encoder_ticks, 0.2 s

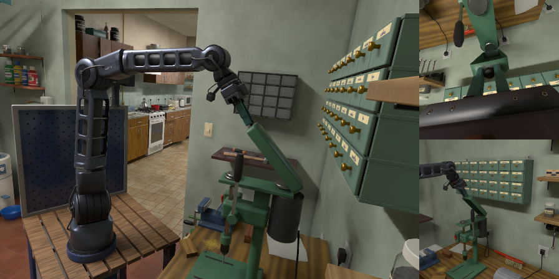R joints 9 -7 36 91 4 60 0, 671 229 1493, 52 25 -82, -45 89 -1, 21. Camera 1146 -402 1601, -70 68 -23, 68 73 9
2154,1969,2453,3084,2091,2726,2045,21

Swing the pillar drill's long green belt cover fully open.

2120,2098,2509,2911,1981,2897,2122,0
